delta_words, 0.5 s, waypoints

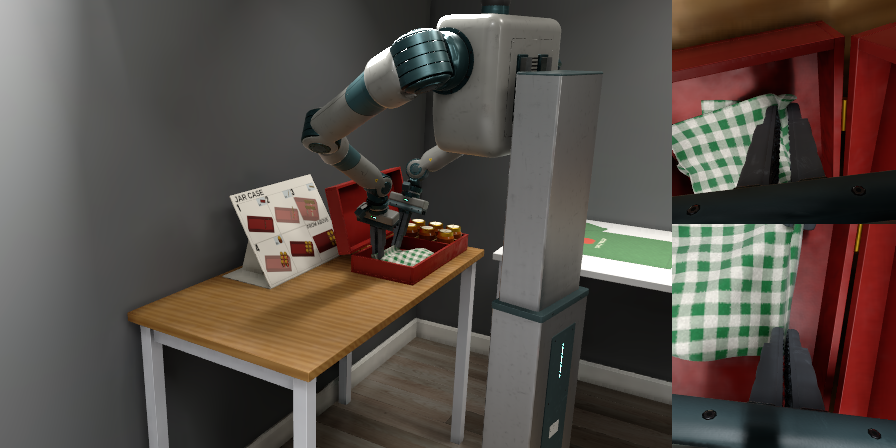R 212 645 2106, -26 95 -19, -84 -12 53, 3. L 144 645 1996, 6 95 31, -83 -12 54, 9. Base. Camera 700, 0 26 96, 100 -1 0

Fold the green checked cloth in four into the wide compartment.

R left 14 down 23 away 9 tipaway 1 close 3 L left 16 down 24 away 8 tipleft 1 close 4 B500500500
